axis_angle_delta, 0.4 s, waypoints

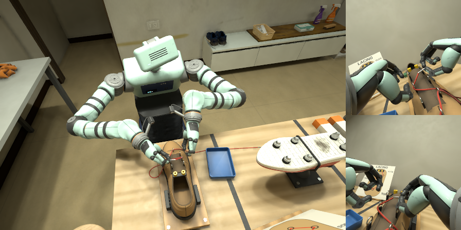R 731 -28 139, 43 73 -53, 83 -9 55, 0, tips 15 31 90, 16 43 91, 5 37 57. L 713 31 138, 44 -39 -81, -89 -7 -45, 11, tips 14 -23 91, 15 -56 92, 5 -36 62. Base. Camera 1032 -52 705, -67 10 -74, 21 98 -6

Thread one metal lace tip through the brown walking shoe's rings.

right position: 2.9 -8.0 3.7; rotation: -0.91 0.32 -0.28 10.4; thumb: 0.0 0.2 -0.1; index: 0.0 -0.1 -0.1; middle: 0.0 0.0 0.0
left position: 0.3 -0.2 1.5; rotation: 0.16 0.05 -0.99 1.7; gripper: 1.1; thumb: 0.0 0.0 0.0; index: 0.0 0.0 0.0; middle: 0.0 0.0 0.0
base: 0.0 0.0 0.0
